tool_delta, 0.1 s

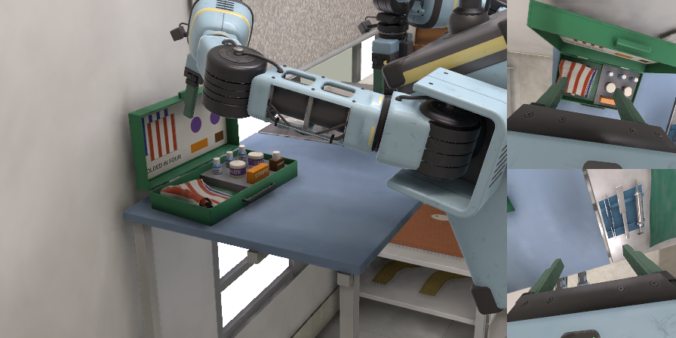R 301 494 1724, 0 100 1, 60 -1 80, 110. L -121 459 1527, -24 95 18, 59 -1 81, 84. Base. Camera 668, -1 37 93, 100 4 0

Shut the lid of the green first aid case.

R500500500 L519525467500513500500 B500500500
